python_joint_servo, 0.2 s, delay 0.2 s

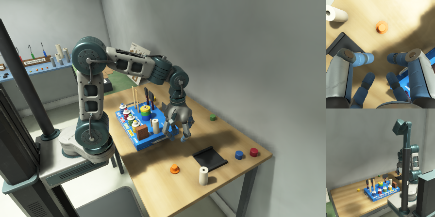R joints 63 -49 6 116 -1 59 -104, 449 -223 141, 0 1 -100, -1 100 1, 44, tips 0 -32 157, 31 0 157, 0 31 158, -32 0 157. Torso joints 572. Base. Camera 132 -776 676, 35 77 -53, 88 -46 -8
arm.servo_j([1.097, -0.851, 0.098, 2.023, -0.015, 1.028, -1.816])
arm.gripper.move(0.044)
arm.move_thumb(0.000, -0.032, 0.157)
arm.move_index(0.031, 0.000, 0.157)
arm.move_middle(0.000, 0.031, 0.158)
arm.move_ring(-0.032, 0.000, 0.157)
torso.move(0.572)
base.move(0.000, 0.000, 0.000)

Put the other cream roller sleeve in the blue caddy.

arm.servo_j([1.141, -0.660, 0.283, 1.858, 0.001, 1.000, -1.756])
arm.gripper.move(0.045)
arm.move_thumb(0.000, -0.032, 0.158)
arm.move_index(0.032, 0.000, 0.158)
arm.move_middle(0.000, 0.032, 0.158)
arm.move_ring(-0.032, 0.000, 0.158)
